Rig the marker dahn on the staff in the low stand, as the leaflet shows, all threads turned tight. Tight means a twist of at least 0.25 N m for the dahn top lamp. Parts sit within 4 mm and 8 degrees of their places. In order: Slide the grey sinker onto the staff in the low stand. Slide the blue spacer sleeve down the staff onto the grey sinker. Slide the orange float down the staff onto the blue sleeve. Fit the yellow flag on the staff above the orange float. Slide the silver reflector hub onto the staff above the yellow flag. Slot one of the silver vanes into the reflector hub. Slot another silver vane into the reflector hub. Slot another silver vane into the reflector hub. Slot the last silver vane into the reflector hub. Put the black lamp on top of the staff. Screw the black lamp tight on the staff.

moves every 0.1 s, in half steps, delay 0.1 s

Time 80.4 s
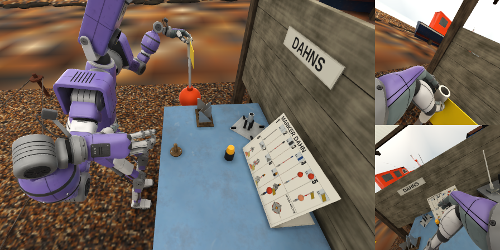C544 R460592342523547585596500473096t515488623i521606624m504606625r487607622e403640324 L500620574570548447441496419024t514474624i522435625m505434625r490457556e409652549

L500532500
L500538500
L500546500
L500564500
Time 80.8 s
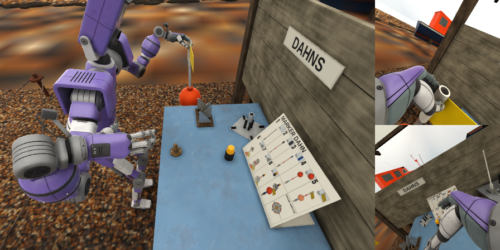C544 R460592342523547585596500473096t515488623i521606624m504606625r487607622e403640324 L500628574570548447441497419024t514474624i522435625m505434625r490457556e408656545

L500582500
L500596500
L500600500
L500600500
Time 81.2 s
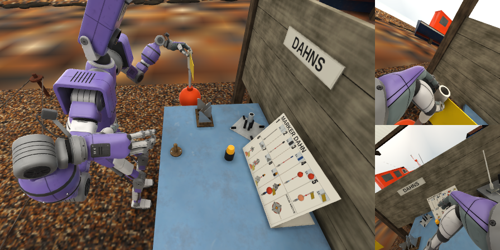C544 R460592342523547585596500473096t515488623i521606624m504606625r487607622e403640324 L500645574570548447441496419024t514474624i522435625m505434625r490457556e404664537

L500602500
L500598500
L500596497t506463484m500518493
L500578497
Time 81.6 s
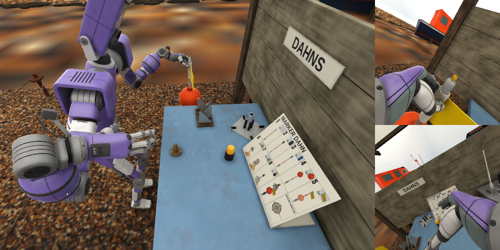C544 R460592342523547585596500473096t515488623i521606624m504606625r487607622e403640324 L500666574570548447441496419024t514474624i522435625m505434625r490457556e402669529

L500562500
L500542500
L500532500
L500526500
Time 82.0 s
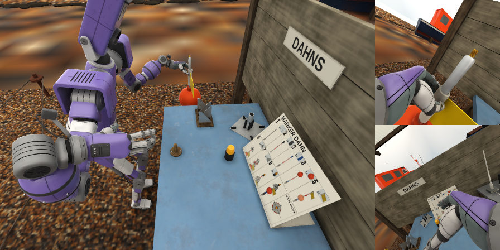C544 R460592342523547585596500473096t515488623i521606624m504606625r487607622e403640324 L500678574570548447441496419024t514474624i522435625m506434625r490457556e402671527

L500520500
L502512499
hold
hold
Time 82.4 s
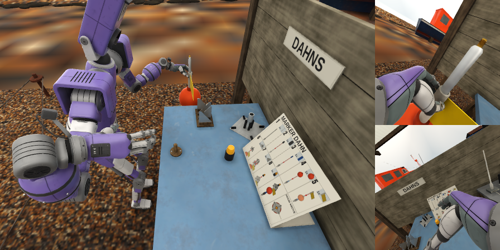C544 R460592342523547585596500473096t515488623i521606624m504606625r487607622e403640324 L500682574570548447441496419024t514474624i522435625m506434625r490457556e402671526

hold
Lt503480495i499511497m500510497
Lt501500500i500501500m500501500
Lt500501500i500499500m500499500
Lt500501500i500498500m500498500
Lt500501500i500498500m500498500
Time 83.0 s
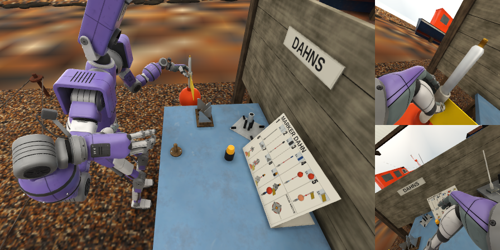C544 R460592342523547585596500473096t515488623i521606624m504606625r487607622e403640324 L500682574570548447441496419029t514477624i523433626m506433626r490457556e402671526

Li500497500m500498500
Lt501507500i500492500m500492500r500501504
Lt501511500i500487500m500487500r500502506
Lt501511500i501489500r500503507
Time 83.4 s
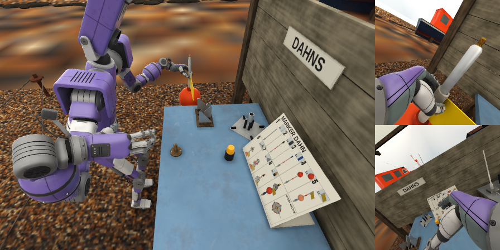C544 R460592342523547585596500473096t515488623i521606624m504606625r487607622e403640324 L500682574570548447441496419039t514481625i523427626m506427626r490458558e402671526

Lt500506500r500501505
Lr500500504
Li500499500
Lr500500502
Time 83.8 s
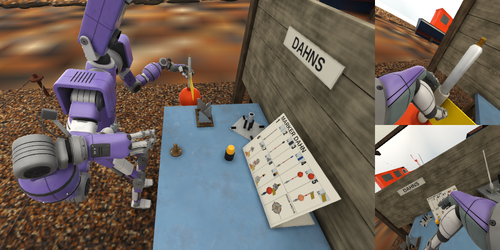C544 R460592342523547585596500473096t515488623i521606624m504606625r487607622e403640324 L500682574570548447441496419056t515489625i524418626m506418626r490460565e402671526

hold
L494496505
L484490512
L470480523
L457470532
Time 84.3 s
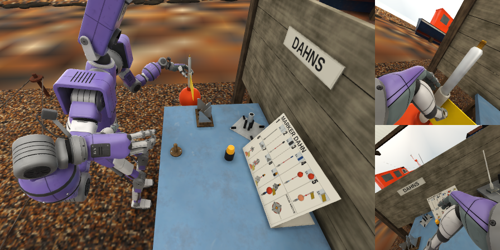C544 R460592342523547585596500473096t515488623i521606624m504606625r487607622e403640324 L498680576570548447441496419056t515489625i523418626m506418626r490460566e400670527

L450462537
L449456538
L452448536
L458442531
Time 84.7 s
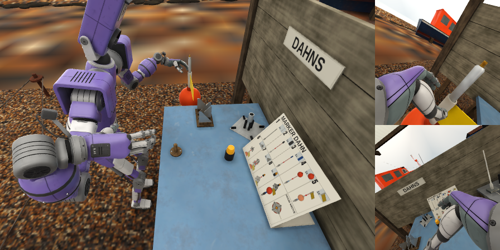C544 R460592342523547585596500473096t515488623i521606624m504606625r487607622e403640324 L487672584570548447441496419056t515489625i523418626m506418626r490460566e395667533

L466446525
L478458517
L489476508
L495490504
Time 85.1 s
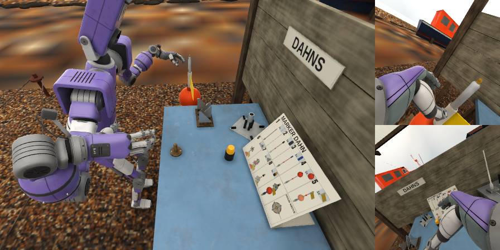C544 R460592342523547585596500473096t515488623i521606624m504606625r487607622e403640324 L481662588570548447441496419056t515489625i523418626m506418626r490460566e392663537

hold
hold
hold
R503506500 L500508500
R504522499500500503500e506518501 L500524500e497518500
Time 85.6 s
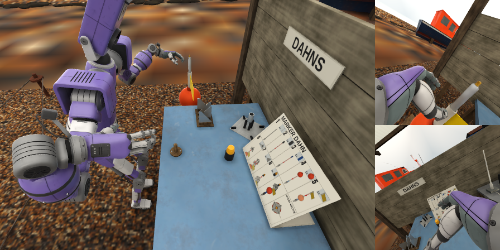C544 R460592342524547585596500473096t515488623i521606624m504606625r487607622e403640324 L481661588570548447441496419056t515489625i523418626m506418626r490460566e392663537

R504540499e509536498 L500542500500500503500e492534503
R501550502e508550501 L499552498e489544506
R498550501e507554502 L500550500e490542503
R497548500e507550502 L500548500e491542502
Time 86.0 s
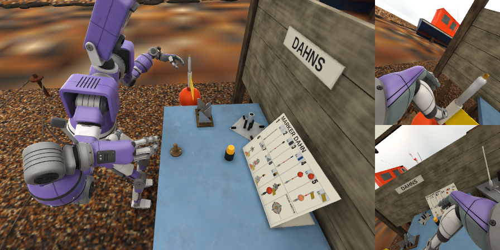C544 R461601342523548585596501473096t515488623i521606624m504606625r487607622e404650324 L481671588569549447441495419056t515489625i523418626m506418626r490460566e390671537

R497540500e507544500 L500540500e492540503
R497536500e506540498 L501534502500500497500e494538505
R497528500500500497500e506534495 L501526502e495534506
Re506522495 L502512499500500497500e495522506
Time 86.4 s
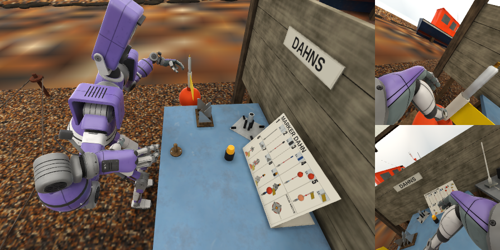C544 R460610342523547585596501473096t515488623i521606624m504606625r487607622e405659324 L481680588570548447441496419056t515489625i523418626m506418626r490460566e389679538

L502498499
R500500500
hold
hold
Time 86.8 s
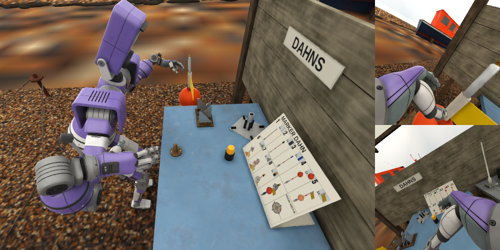C544 R460611342524547585596500473096t515488623i521606624m504606625r487607622e406660324 L481680588570548447441497419056t515489625i523418626m506418626r490460566e388680539

L499492488
L498480471501502502500
L497464452504504505500
L497452435505504506500
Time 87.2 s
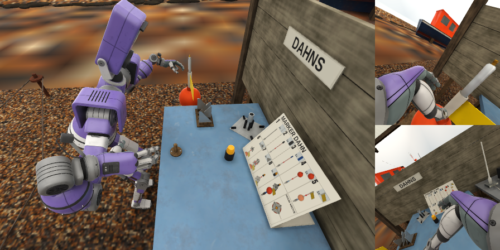C544 R460611342524547585596500473096t515488623i521606624m504606625r487607622e406660324 L481677584569549447441497420056t515489625i523418626m506418626r490460566e386680538

L497440422505504506500
L499436416505506506500
L507440410505508506500
L518444407504506505500
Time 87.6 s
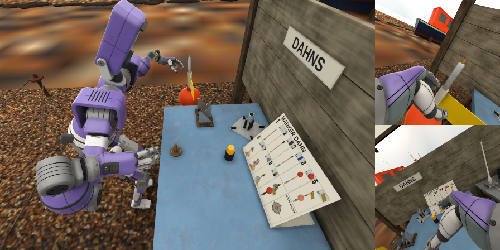C544 R460611342524547585596500473096t515488623i521606624m504606625r487607622e406660324 L480665568565554447438497421056t515489625i523418626m506418626r490460566e381678538

R500500500 L531454404502506503500
L544464405501506502500
L556476411500506497500
L565486414
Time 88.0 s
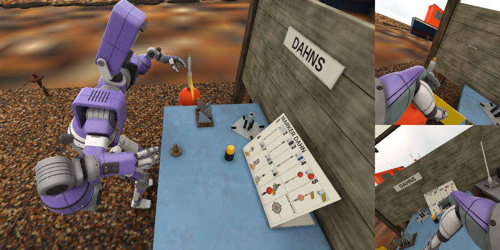C544 R460611342524547585596500473096t515488623i521606624m504606625r487607622e406660324 L487656548562557446435497424056t515489625i523418626m506418626r490460566e386676542

L572492419498504497500
L579496421498504497500
L583498428498502497500e580494520
L587498433
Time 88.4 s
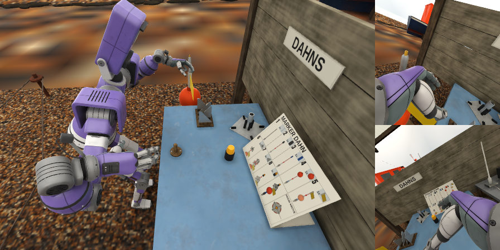C544 R460611342524547585596500473096t515488623i521606624m504606625r487607622e406660324 L503654530561555443433498426056t515489625i523418626m506418626r490460566e400674547

L593498438499500498500
L595498444
L597498450
L601500455500498500500
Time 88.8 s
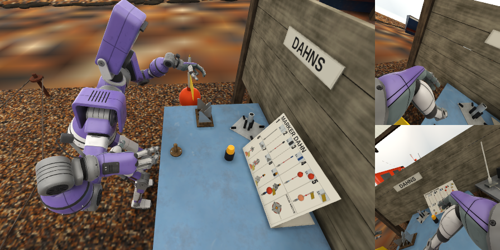C544 R460611342524547585596500473096t515488623i521606624m504606625r487607622e406660324 L522654517562554443433498426056t515489625i523418626m506418626r490460566e421672548

L602500456
L603500453502498499500
L601502452503498500500
L602504449
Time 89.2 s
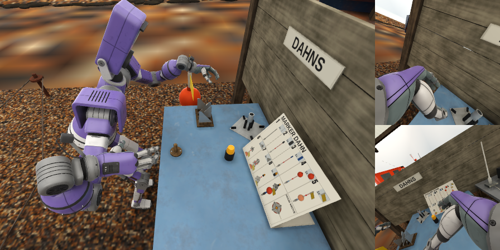C544 R460611342524547585596500473096t515488623i521606624m504606625r487607622e406660324 L541653509562554444434498425056t515489625i523418626m506418626r490460566e438672541

L597512445501498502500
L593522438501498502500
L584530432504500502500
L578540427504502502500
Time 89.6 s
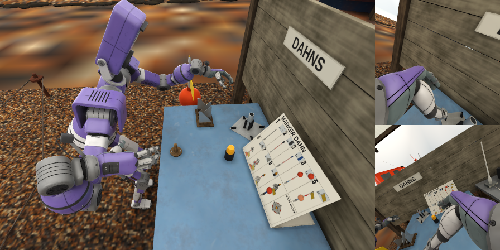C544 R460611342524547585596500473096t515488623i521606624m504606625r487607622e406660324 L564656496562556445435499424056t515489625i523418626m506418626r490460566e458670523

L565550424504502505500
L556558421504502505500
L542558426505502504500e525496444
L531554434504504502500
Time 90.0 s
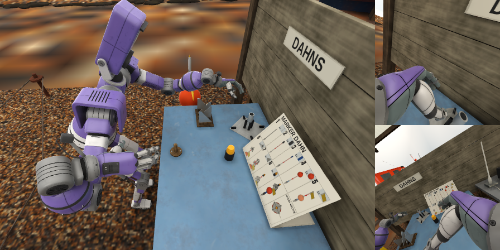C544 R460611342524547585596500473096t515488623i521606624m504606625r487607622e406660324 L576666480560559446433500425056t515489625i523418626m506418626r490460566e466669510

L520542453502502503500
L510530467
L505516484
hold
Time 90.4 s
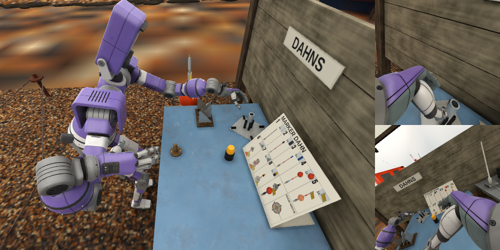C544 R460611342524547585596500473096t515488623i521606624m504606625r487607622e406660324 L580674471558561447432500426056t515489625i523418626m506418626r490460566e468669504

hold
hold
hold
L507508492500502500500
L517520482
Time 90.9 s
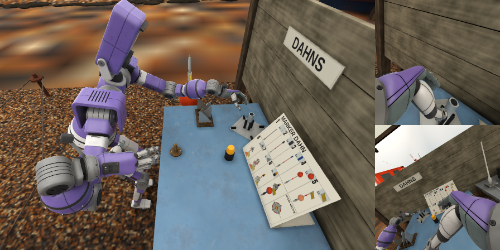C544 R460611342524547585596500473096t515488623i521606624m504606625r487607622e406660324 L580675471558561447432500426056t515489625i523418626m506418626r490460566e468668503

L527530472
L533536468
L536536468
L533534470
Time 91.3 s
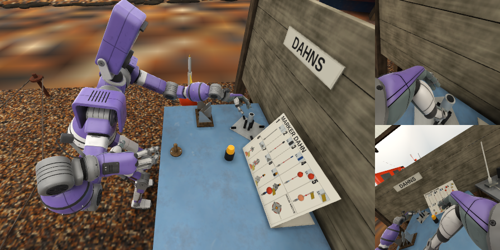C544 R460611342524547585596500473096t515488623i521606624m504606625r487607622e406660324 L586681465557561446432500427056t515489625i523418626m506418626r490460566e472665495

L526528475
L518522481
L510512490
hold
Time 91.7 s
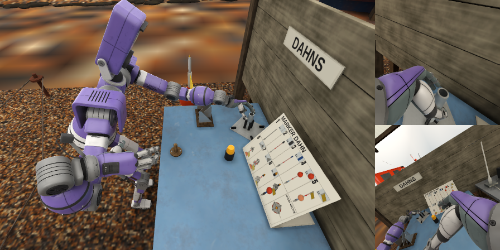C544 R460611342524547585596500473096t515488623i521606624m504606625r487607622e406660324 L591687460558561446432500427056t515489625i523418626m506418626r490460566e475661489

hold
Lt500497500i500502500m500503500
Lt500495500i500504500m500506500
Li500505500
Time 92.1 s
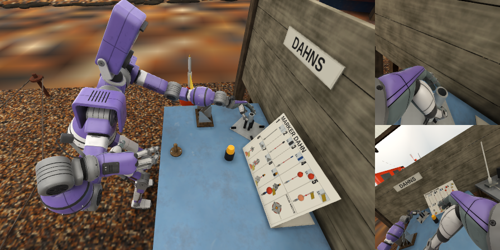C544 R460611342524547585596500473096t515488623i521606624m504606625r487607622e406660324 L592687460558561446432500427051t515487625i523420626m506421626r490460566e475661489

Lt500496500i500505500m500506500
Lt500496500i500506500m500506500
Lt500496500i500506500m501506500
Lt500496500i500506500m501506500
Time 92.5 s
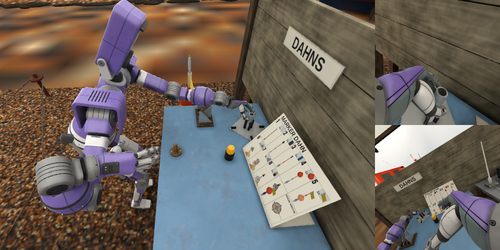C544 R460611342524547585596500473096t515488623i521606624m504606625r487607622e406660324 L592687460558561446432500427041t515482625i523426626m506427626r490460566e475661489

Lt500495500i500506500m500506500
Lt500495500i500506500m500506500
Lt500495500i500506500m500501500
Lt500495499i500506499m500499499
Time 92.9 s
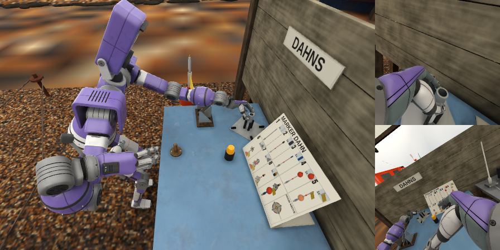C544 R460611342524547585596500473096t515488623i521606624m504606625r487607622e406660324 L592687460558561446432500427029t515477625i523433626m506434626r490460566e475661489

Lt501492498m500506498
Lt502477493i499511496m499513495r500500497
Lt504464486i497518493m499519492
Lt504461484i497520493m499519492r500500497
Li497520493r500500497
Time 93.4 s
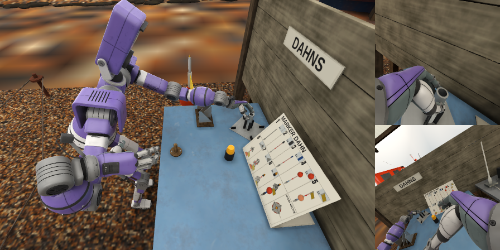C544 R460611342524547585596500473096t515488623i521606624m504606625r487607622e406660324 L592687460558561446432500427024t515475624i523435625m506436625r490460563e475661489

hold
Lr500500497
Lr500500497
L500496500
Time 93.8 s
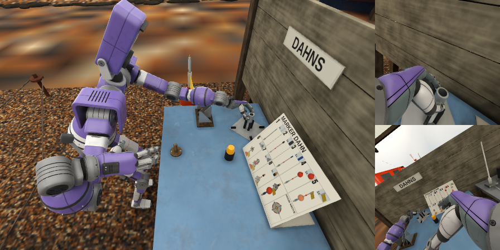C544 R460611342524547585596500473096t515488623i521606624m504606625r487607622e406660324 L592687460558561446432500427024t515474624i524435626m507436625r490460560e475661489

L500484500t505462484i497520492r500499497
L498466501
L497446500
L496432501m498519491r500499499
